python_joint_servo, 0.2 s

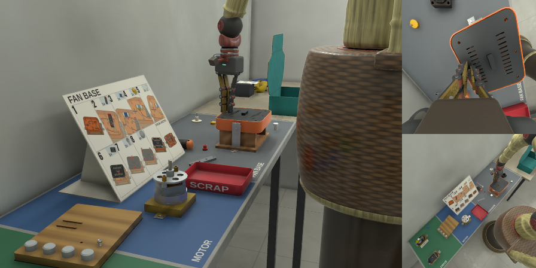R joints 28 35 38 81 1 25 73, 542 -265 119, 0 1 -100, -98 20 0, 7. Torso joints 413. Base. Camera -88 995 414, 49 -83 -27, -86 -51 0
arm.servo_j([0.485, 0.609, 0.666, 1.418, 0.022, 0.443, 1.270])
arm.gripper.move(0.007)
torso.move(0.413)
base.move(0.000, 0.000, 0.000)

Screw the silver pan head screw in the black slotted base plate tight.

arm.servo_j([0.486, 0.603, 0.669, 1.425, 0.021, 0.437, 1.627])
arm.gripper.move(0.000)
